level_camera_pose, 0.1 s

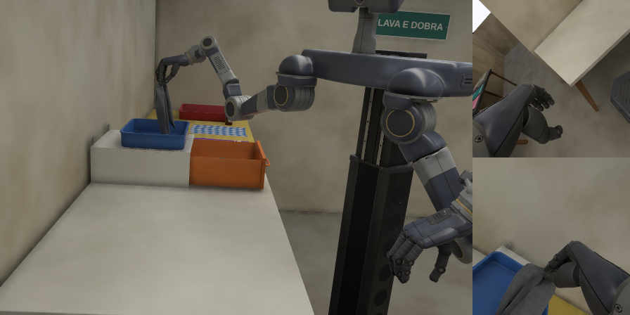R -282 196 1763, -38 93 -1, -93 -38 -3, 0, tips 14 40 125, 20 52 126, 3 50 126, -13 47 122, -27 49 109. L 368 402 736, 0 100 0, 99 0 -13, 46, tips 15 -16 124, 21 -77 125, 4 -77 125, -12 -78 121, -28 -80 109. Base. Camera 1374, 2 27 96, 100 -7 0
R430549691462593499407462497000t500500500i500500500m500500500r500500500l500500500 L592601434500600500599500487046t500500500i500500500m500500500r500500500l500500500 B500500500

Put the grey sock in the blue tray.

R428560690464593499407464497000t503521492i499488496m501495497r500501500l500501500 Li500499500r500501501
